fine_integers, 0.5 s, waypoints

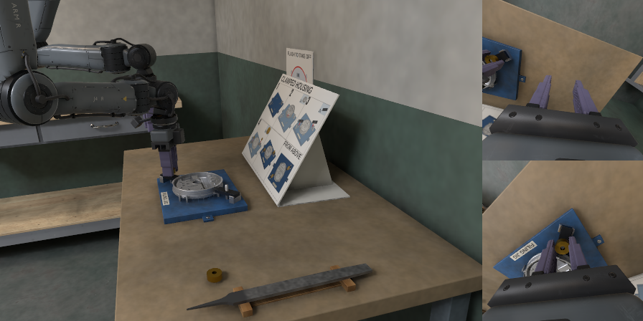R 264 9 56, 1 0 -100, 34 94 0, 27. L 214 188 141, 0 0 -100, -23 97 0, 44. Base. Camera 300 -1014 431, 15 93 -34, 98 -17 -5
26382,855,5592,5418,30868,-3,2676,21357,18812,14102,3567,-31212,53,4374,0,0,0

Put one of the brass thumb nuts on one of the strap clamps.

26381,857,5492,5417,30876,24,3676,21374,18804,14116,3567,-31212,53,4374,1,1,0
